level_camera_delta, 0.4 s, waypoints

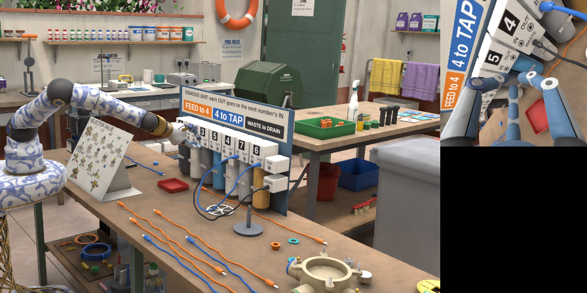R -78 497 1887, 71 44 55, -35 90 -27, 18, tips 0 -17 146, 15 9 147, -15 8 146. Base. Camera 741, 1 26 97, 100 -4 0

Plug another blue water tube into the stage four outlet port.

R434483626491537517499t500500499i500500500m500500500 B500500500
